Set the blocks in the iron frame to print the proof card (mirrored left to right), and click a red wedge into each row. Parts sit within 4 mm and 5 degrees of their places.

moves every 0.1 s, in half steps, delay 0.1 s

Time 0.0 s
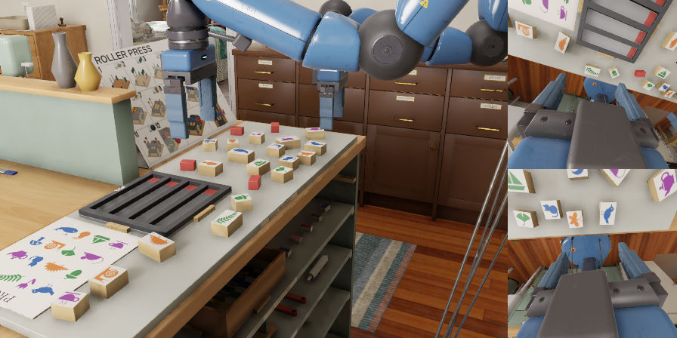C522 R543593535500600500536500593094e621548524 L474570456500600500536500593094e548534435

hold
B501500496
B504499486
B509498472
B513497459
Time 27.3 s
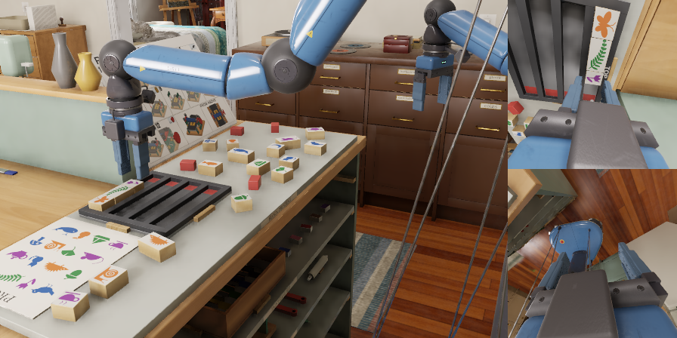C522 R614597579500600500580500560094e659560517 L437605493500600500414500550039e516549477

L590500552500542500500
L605500563500548500500
L611500565500550500500
L613500566500552500500
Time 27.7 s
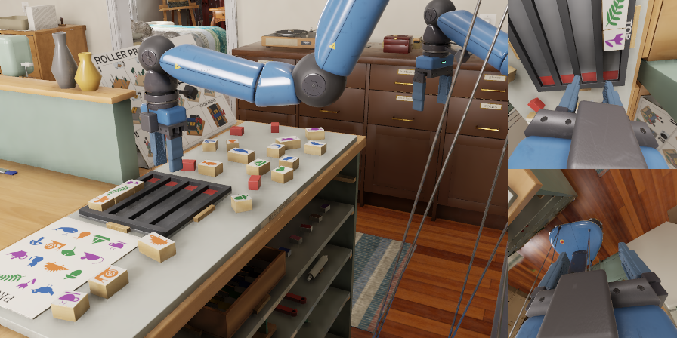C522 R614597579500600500580500560094e659560517 L456605504499600500432500573045e531556478

L613502566498552499500
L613502566500552497500
L613500566501554498500
L613500566501554498500
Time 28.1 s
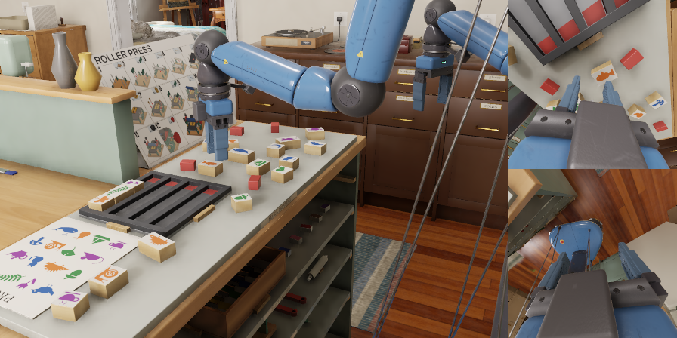C522 R614597579500600500580500560094e659560517 L481605518499600499466500594045e548560477

L613502566501552498500
L614502567501552498500
L612500567501552498500
L612500567501552498500
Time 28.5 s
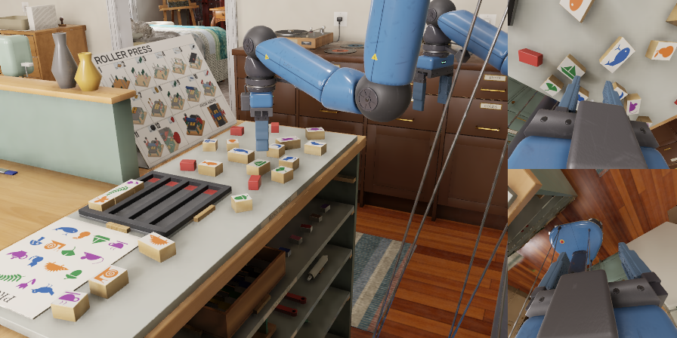C522 R614597579500600500580500560094e659560517 L506605532499600500506500600045e557562473

L608502565500550497500
L592502556501542498500
L575502546501534498500
L548504529501522498500
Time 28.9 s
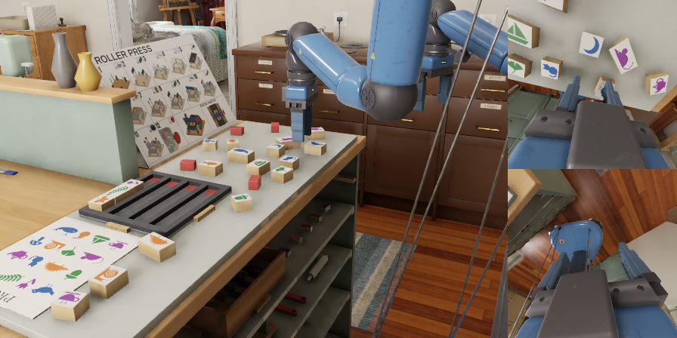C522 R614597579500600500580500560094e659560517 L529605546499600500541500591045e559562474

L521504515501510498500
L507506507500504500500
L502506501
hold
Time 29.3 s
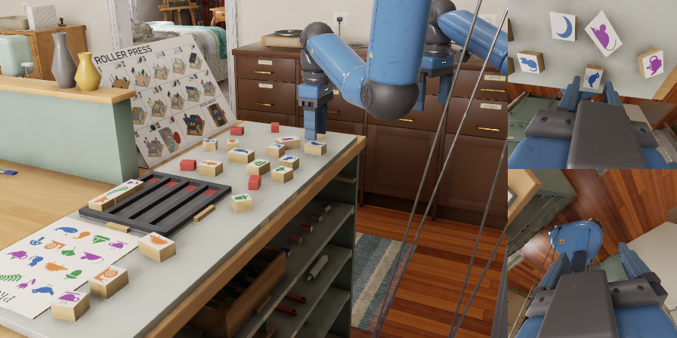C522 R614597579500600500580500560094e659560517 L535606550499600500551500586045e560562475

L500500500
hold
hold
L500512500
L499524502
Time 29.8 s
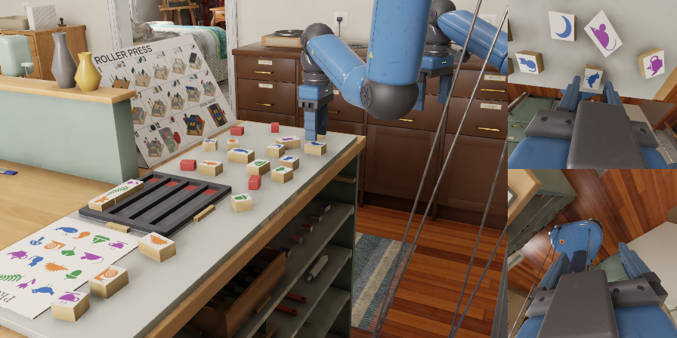C522 R614597579500600500580500560094e659560517 L535606550499600500551500586045e560562475

L499528502
L500526500501500498479
L500516500
L500506500
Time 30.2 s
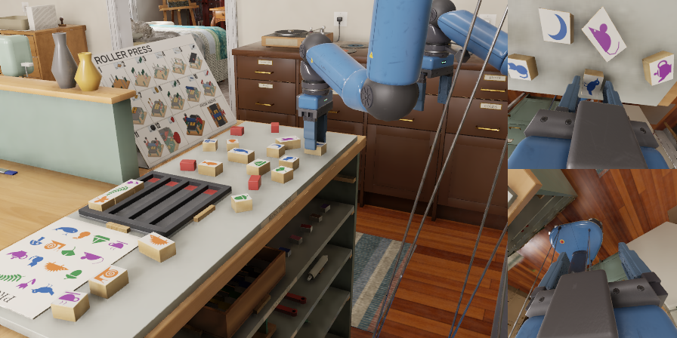C522 R614597579500600500580500560094e659560517 L535612550500600500551500586045e560562475

hold
hold
hold
L500498497
L493488495500496500500
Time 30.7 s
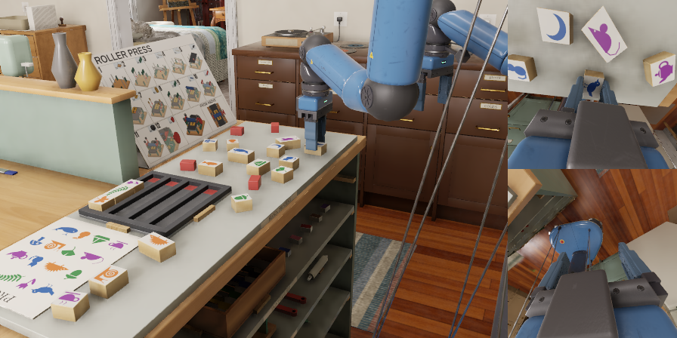C522 R614597579500600500580500560094e659560517 L535613550500600500551500586033e560562475

L484478491500490500500
L461466479500480500500
L434458465499468502500
L411466453499456502500
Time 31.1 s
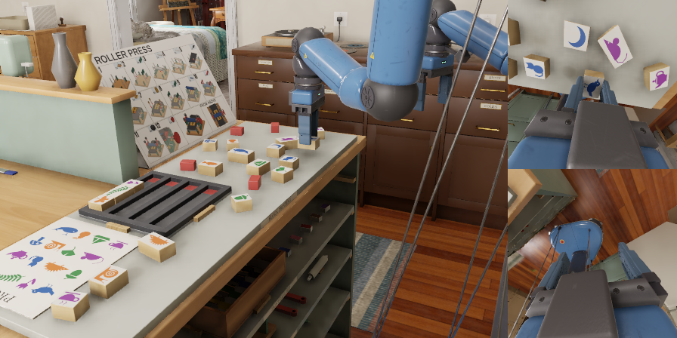C522 R614597579500600500580500560094e659560517 L529607547500600500541499591033e559562474

L394480446500450500500
L386492443500446500500
L384498442499444502500
L385500440497444500500
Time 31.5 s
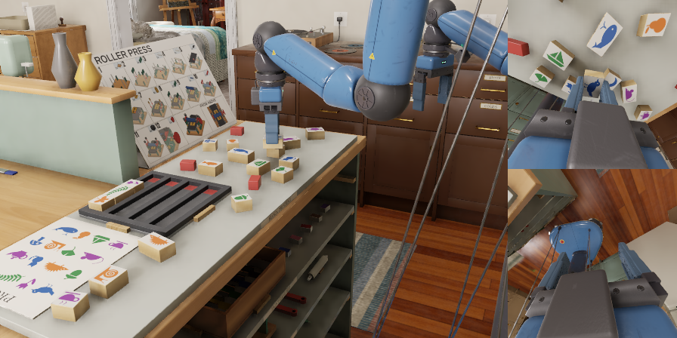C522 R614597579500600500580500560094e659560517 L506603535501600501503499600033e556562475

L387500441499444502500
L387500441499444502500
L384500442499444502500
L384498442499444502500
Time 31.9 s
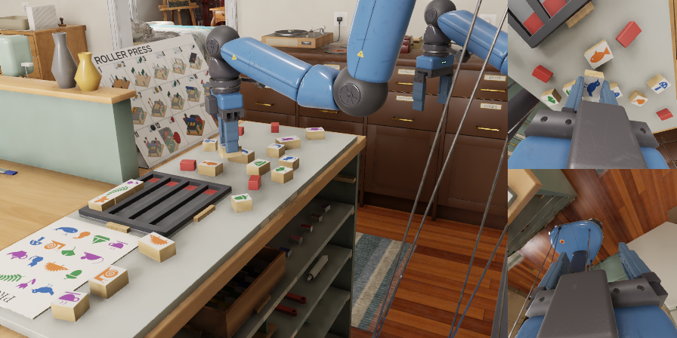C522 R614597579500600500580500560094e659560517 L481603522501600501461500592033e547560478

L384498442499444502500
L384500442499444502500
L388500444499446502500
L404506451499454502500
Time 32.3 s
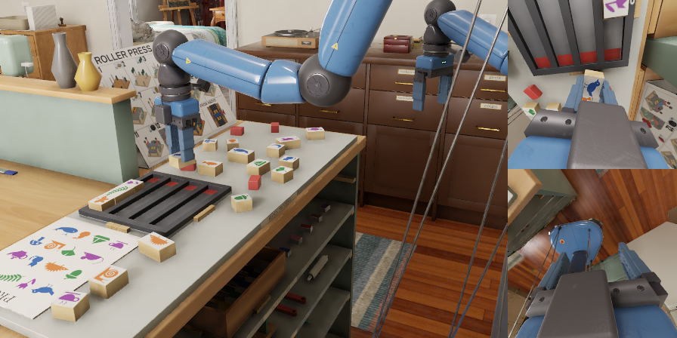C522 R614597579500600500580500560094e659560517 L456603509501600500427500568033e531556480

L425512461499462502500
L453514476499476502500
L478514489499490502500
L492510497500496500500
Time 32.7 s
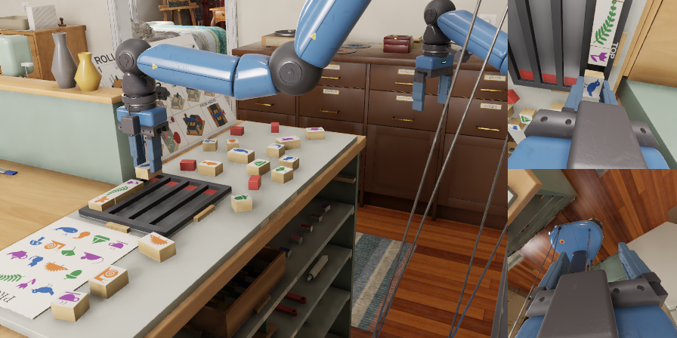C522 R614597579500600500580500560094e659560517 L441606502500600500413501549033e518550480

L497506500
hold
hold
hold
L500504500
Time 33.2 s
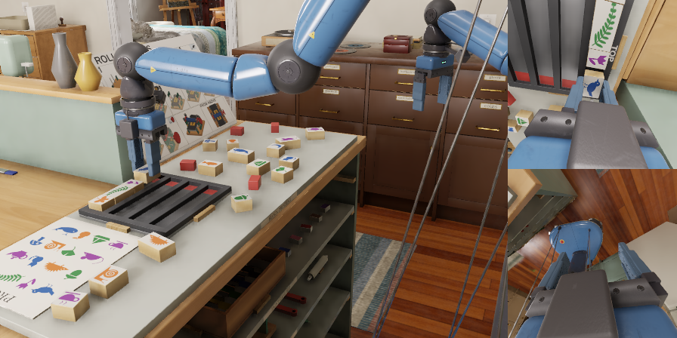C522 R614597579500600500580500560094e659560517 L441607502501600500412501548033e517549480

L498510499
L495514497
L496516495
L496512492500500503500
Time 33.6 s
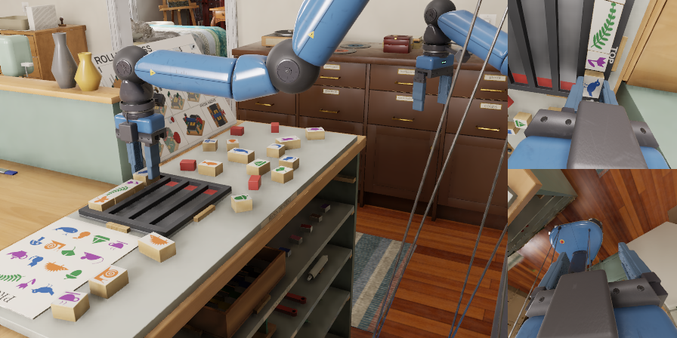C522 R614597579500600500580500560094e659560517 L440609501501600500412501548033e517549480

L496506492500500503510
L496500495500500500506
hold
hold
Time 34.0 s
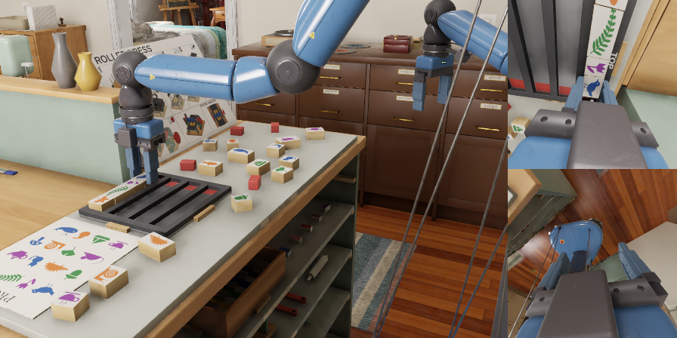C522 R614597579500600500580500560094e659560517 L440611500500600500412500548037e517549480

hold
hold
hold
L502490501
L502480501
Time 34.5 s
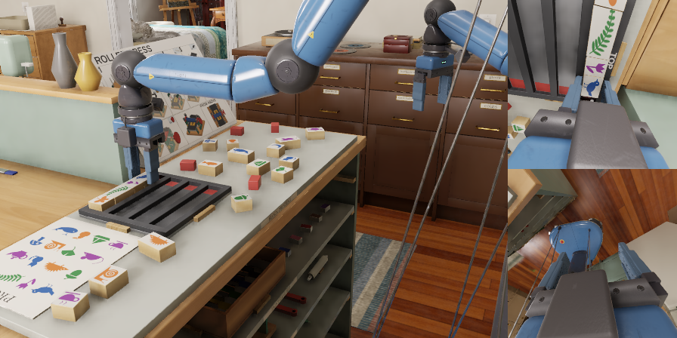C522 R614597579500600500580500560094e659560517 L439611500500600500412500548039e517549480

L505472503500502500500
L515470510500504500506
L535480527500510500500
L555492544500516500500
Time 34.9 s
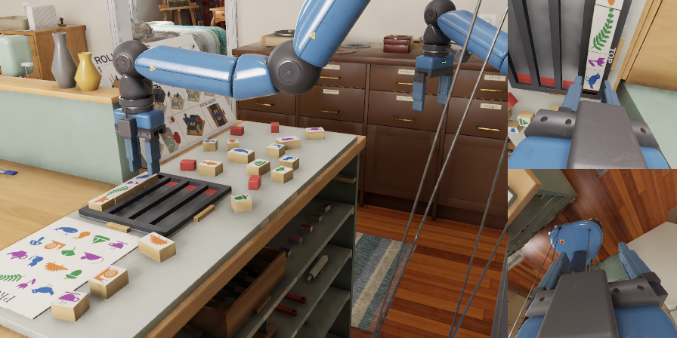C522 R614597579500600500580500560094e659560517 L441606501500600500413500549039e518550480

L575500561500520500500
L586500572500524500500
L592500574498526499500
L592500574501526498500
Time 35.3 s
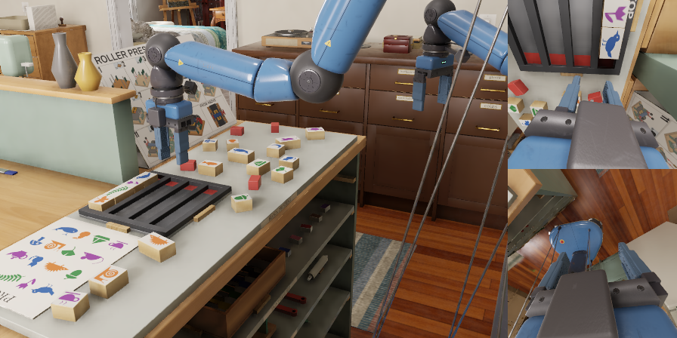C522 R614597579500600500580500560094e659560517 L456605514499600500421499561045e530555482

L594500575501526498500
L594500575501528498500
L594500575501528498500
L593500576500526500500
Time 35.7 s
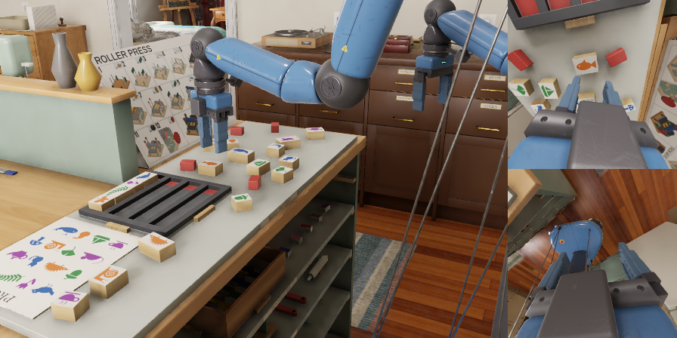C522 R614597579500600500580500560094e659560517 L477605530500600500436500576045e541558483

L593500576500526500500
L591500575501526498500
L591502575501526498500
L593500576501526498500
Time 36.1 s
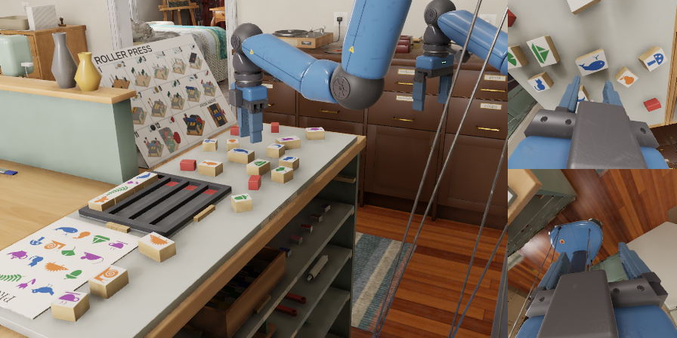C522 R614597579500600500580500560094e659560517 L498605547499600500452500588045e548559486

L593500576501528498500
L591500575501528498500
L591500575500526500500
L590500574500524500500
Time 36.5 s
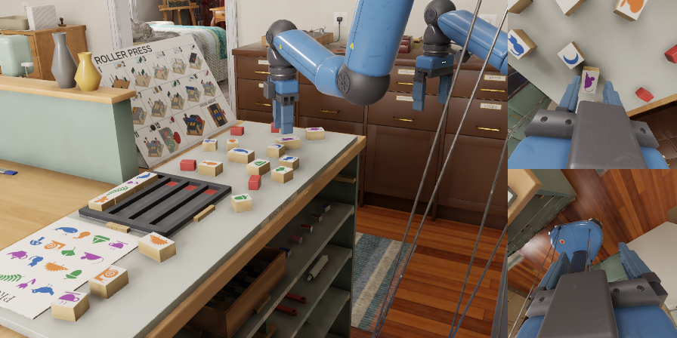C522 R614597579500600500580500560094e659560517 L518605563500600500472500596045e551558491

L578500563501522498500
L560500550501518498500
L538502532501510498500
L518504516501504498500
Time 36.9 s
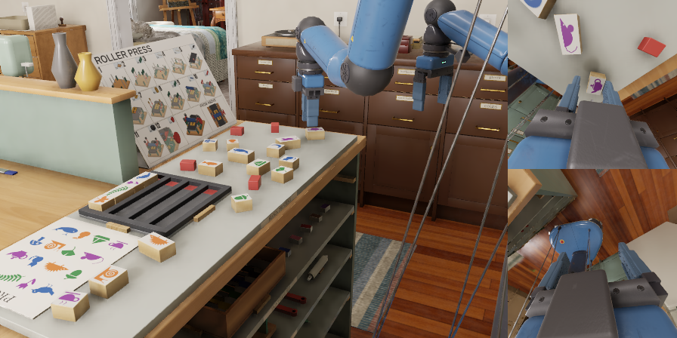C522 R614597579500600500580500560094e659560517 L536605577499600500488500599045e554556500

L505504503
L500504500
L500504500
L500502500
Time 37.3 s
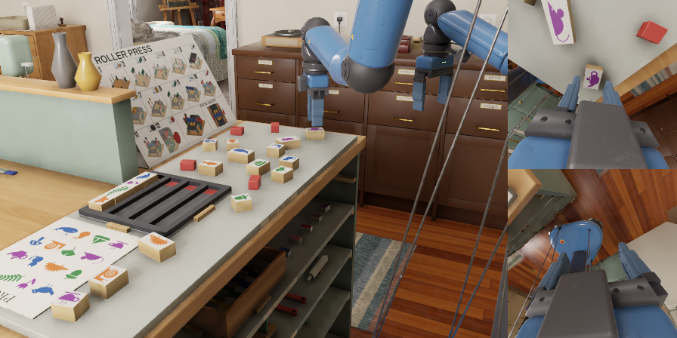C522 R614597579500600500580500560094e659560517 L538606579500600500490500600045e555555501

hold
hold
L500512500500502500500
L500524500
L500528500
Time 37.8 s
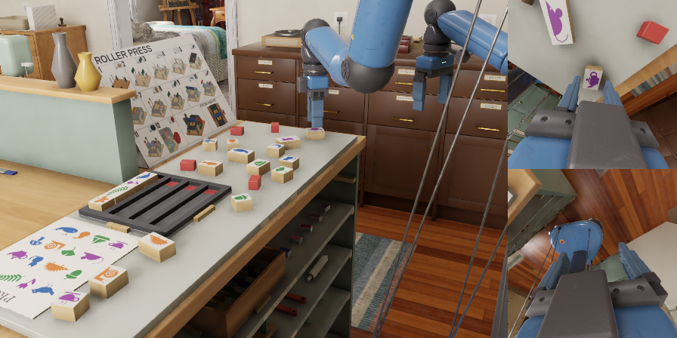C522 R614597579500600500580500560094e659560517 L538607579500600500491500600045e555555501

L500526500500500500479
L500516500
hold
hold
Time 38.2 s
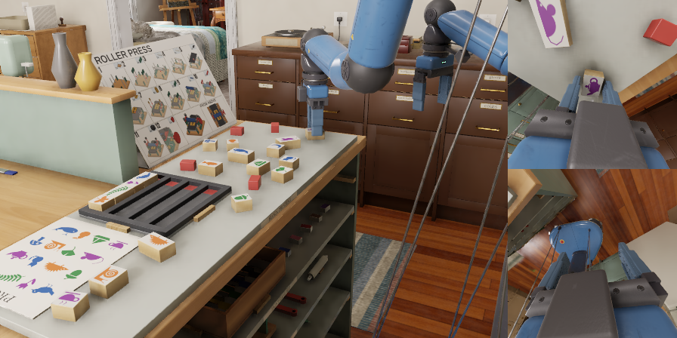C522 R614597579500600500580500560094e659560517 L538613579500600500491500600037e555555501

L500498497
L495490494500504500500
L488478486500508500500
L470464466500518500500
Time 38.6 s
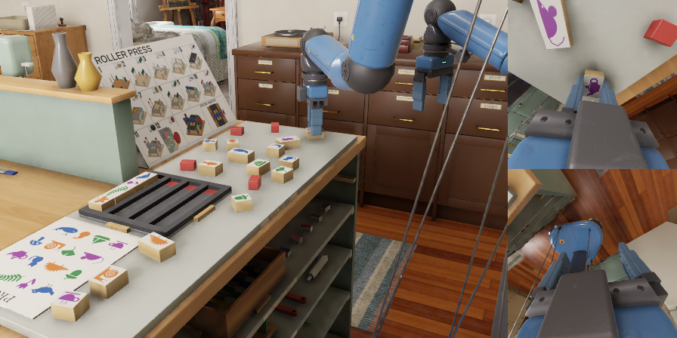C522 R614597579500600500580500560094e659560517 L538612579500600500492500600033e555556501

L448456446500530500500
L431466424500542500500
L419482410499550502500
L413492406499552502500
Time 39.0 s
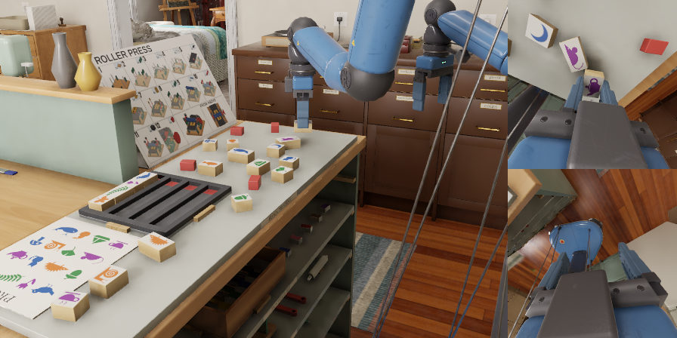C522 R614597579500600500580500560094e659560517 L527604568500600501514499599033e553558493

L413498406499554502500
L413500406499554502500
L413500406499554502500
L413500406497554500500
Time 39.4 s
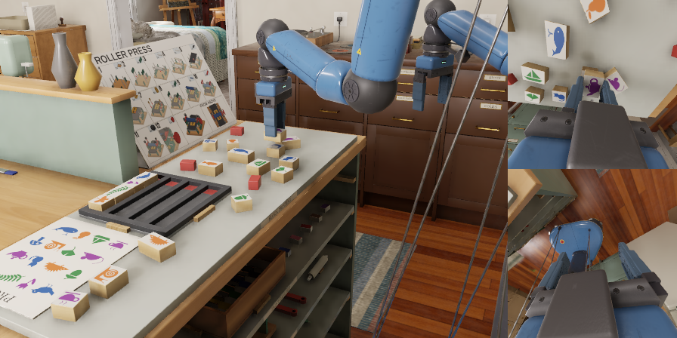C522 R614597579500600500580500560094e659560517 L508603547500600501552499585033e552560482

L411500404497554500500
L411502404499554502500
L412502403499554502500
L411500404499554502500
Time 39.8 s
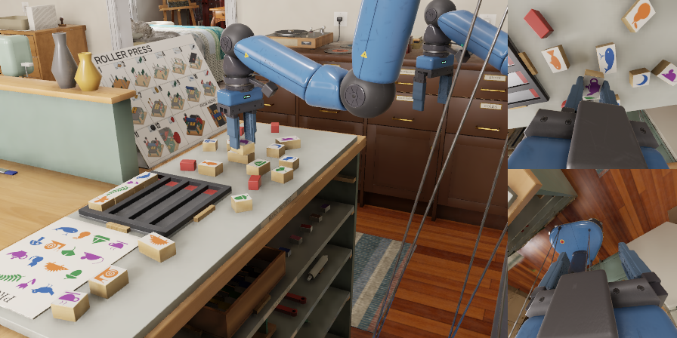C522 R614597579500600500580500560094e659560517 L489603526500600501582499557033e550561477

L413500406499552502500
L411500404499552502500
L411500404499554502500
L409498403499554502500
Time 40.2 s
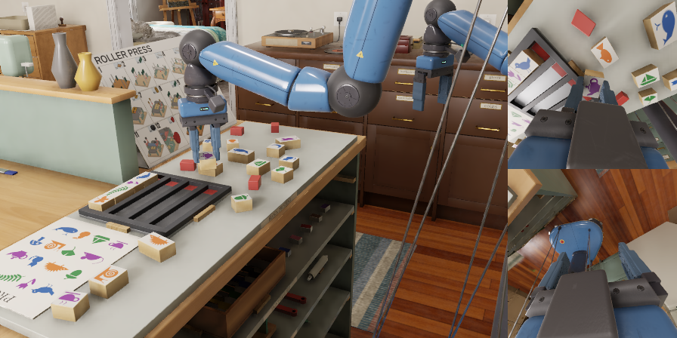C522 R614597579500600500580500560094e659560517 L470603505500600501598499520033e542560475

L411500404499554502500
L411500404499554502500
L413500408499552502500
L427504420499544502500
